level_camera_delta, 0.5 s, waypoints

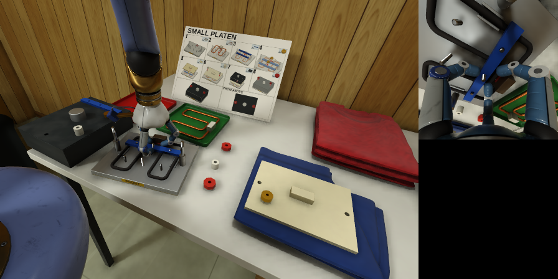R -130 393 474, 0 100 1, 24 -1 97, 32, tips 0 -24 133, 21 12 132, -21 12 132. Camera 416, 4 60 80, 100 -7 0

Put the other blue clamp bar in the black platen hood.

R499500500500501500491t500499500i493496501m507496501
